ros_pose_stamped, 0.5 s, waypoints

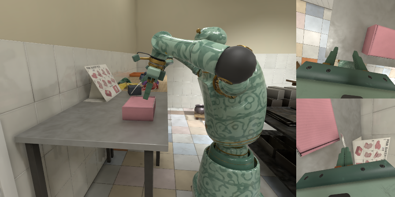R 568 -109 978, 76 6 -65, 65 7 76, 0. L 488 294 980, 30 -8 -95, 0 -100 8, 47. Base. Camera 405 957 1131, 11 -96 -25, -99 -12 0
right_pose: {position: {x: 0.5677, y: -0.1093, z: 0.9783}, orientation: {x: 0.611, y: 0.672, z: 0.306, w: 0.286}}
right_gripper: {position: 0.0000}
left_pose: {position: {x: 0.4880, y: 0.2938, z: 0.9799}, orientation: {x: 0.988, y: 0.005, z: 0.151, w: 0.041}}
left_gripper: {position: 0.0468}
base: {forward: 0.0000, left: 0.0000, turn_left: 0.000}

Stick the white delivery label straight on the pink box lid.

right_pose: {position: {x: 0.5527, y: 0.0014, z: 0.9780}, orientation: {x: 0.632, y: 0.650, z: 0.296, w: 0.300}}
left_pose: {position: {x: 0.4881, y: 0.2939, z: 0.9798}, orientation: {x: 0.988, y: 0.004, z: 0.151, w: 0.041}}
